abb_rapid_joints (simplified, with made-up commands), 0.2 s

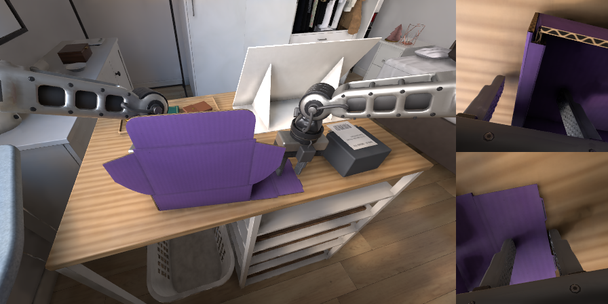R joints 99 49 -117 102 -85 67 50, 442 -226 834, 0 7 -100, -1 -100 -7, 44. L joints 103 20 -124 86 -64 70 53, 435 104 837, -21 3 -98, -3 -100 -2, 69. Torso joints 362. Base. Head -8 44. Camera 119 -11 1240, 71 -10 -69, -14 -99 0
T_ROB_R: MoveAbsJ [99.4,49.3,-116.8,101.8,-85.2,66.5,50.4], v10, fine, tool0;
T_ROB_R: g_MoveTo 44.5;
T_ROB_L: MoveAbsJ [103.2,19.7,-124.2,86.4,-63.9,70.0,53.0], v10, fine, tool0;
T_ROB_L: g_MoveTo 68.6;
Set_torso [362.3];
Set_base [0.0,0.0,0.0];
Set_head [-8.0,44.0];

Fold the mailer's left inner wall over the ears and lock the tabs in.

T_ROB_R: MoveAbsJ [99.2,47.7,-116.4,101.4,-84.8,66.7,51.5], v40, fine, tool0;
T_ROB_R: g_MoveTo 43.9;
T_ROB_L: MoveAbsJ [102.1,18.4,-125.1,85.1,-64.5,69.8,53.7], v30, fine, tool0;
T_ROB_L: g_MoveTo 69.5;
Set_torso [361.4];
Set_base [0.0,-0.1,0.0];
